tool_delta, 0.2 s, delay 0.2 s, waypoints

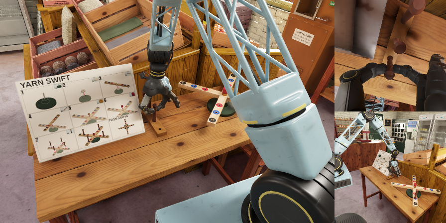R -18 629 800, -3 100 -3, 75 4 67, 10, tips 0 -19 157, 30 111 168, 0 14 159, -30 111 167. Base. Camera 705, 4 62 79, 100 -6 0

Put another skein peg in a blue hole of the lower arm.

R500500492500500500490t500510495i500498501m500483491r500489507 B500500500
